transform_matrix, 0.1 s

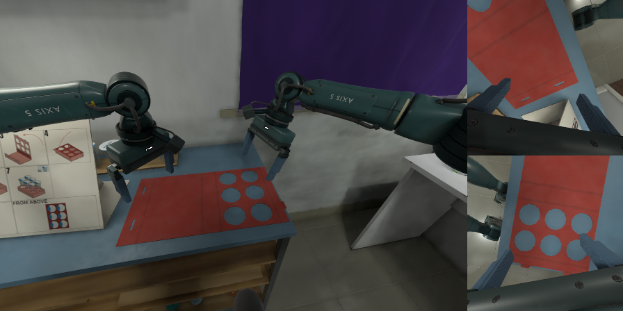R 509 -33 900, -15 31 -94, 82 57 6, 110. L 413 227 906, 1 11 -99, -88 47 5, 110. Base. Camera 117 6 1207, 81 5 -59, 7 -100 0
right matrix: -0.557 0.817 -0.151 0.509 0.757 0.573 0.313 -0.033 0.343 0.060 -0.938 0.900; gripper: 0.110
left matrix: -0.473 -0.881 0.008 0.413 -0.875 0.471 0.112 0.227 -0.103 0.046 -0.994 0.906; gripper: 0.110
base: 0.000 0.000 0.000

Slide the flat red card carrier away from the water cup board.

right matrix: -0.324 0.937 -0.128 0.510 0.844 0.347 0.409 0.009 0.428 0.025 -0.904 0.846
left matrix: -0.177 -0.984 -0.009 0.422 -0.974 0.174 0.148 0.244 -0.145 0.035 -0.989 0.863
